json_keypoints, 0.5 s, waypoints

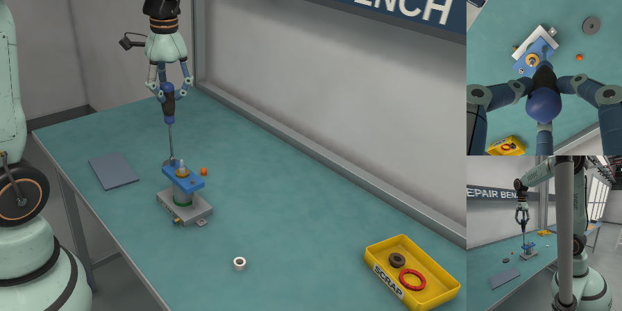R 363 42 1174, 0 0 -100, 98 21 0, 26, tips 0 -21 146, 19 11 146, -16 10 145. Base. Camera -123 -710 1591, 57 61 -55, 74 -67 3
{"arm": {"points": [363.7, 41.6, 1294.0, 341.1, 36.7, 1174.1, 385.9, 46.5, 1174.0], "thumb": [0.0, -21.0, 145.7], "index": [19.3, 11.4, 145.7], "middle": [-16.3, 10.3, 145.4]}, "base": [0.0, 0.0, 0.000]}

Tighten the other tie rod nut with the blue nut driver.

{"arm": {"points": [363.8, 41.3, 1294.8, 353.4, 53.6, 1174.9, 373.9, 29.9, 1174.7], "thumb": [0.0, 1.9, 133.7], "index": [-10.3, -5.6, 125.9], "middle": [10.5, -6.6, 126.4]}}
